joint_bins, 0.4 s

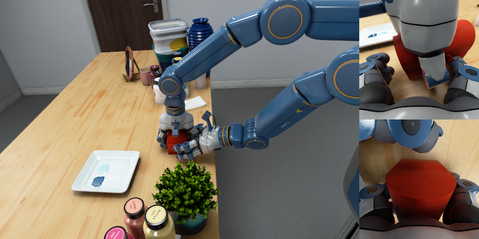R joints 7 76 -17 48 -4 52 -9, 619 -279 28, 1 0 -100, 100 1 1, 57, tips 0 -41 114, 15 39 117, -15 39 117. L joints -46 104 -16 59 44 -45 67, 587 -265 40, 92 -26 -31, -29 -96 -4, 104, tips 0 65 115, 15 -61 117, -15 -61 117. Torso joints 347. Camera 527 339 543, 11 -82 -57, -99 -8 -8

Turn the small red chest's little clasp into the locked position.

128 128 128 128 128 128 128 95 128 128 128 128 128 128 128 128 128 131 121 133 138 122 123 146 222 128 127 128 128 128 128 128 128 128 128
